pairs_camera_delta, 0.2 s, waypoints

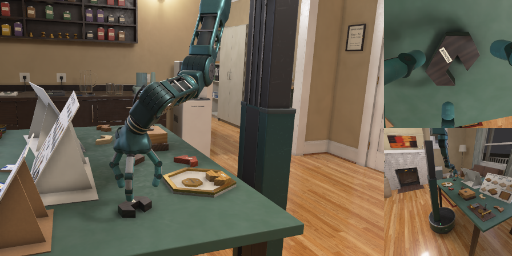R -152 150 856, -3 98 20, 88 12 -46, 91, tips 0 -38 152, 53 31 152, -54 31 152. Base. Camera 386, 3 -98 -20

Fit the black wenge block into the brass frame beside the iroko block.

position x=+0 y=+24 z=-1 grip=-1 thumb thumb_x=+0 thumb_y=+0 thumb_z=+0 index index_x=+0 index_y=+0 index_z=+0 middle middle_x=+0 middle_y=+0 middle_z=+0 | base forward=+0 left=+0 turn_left=+0.0
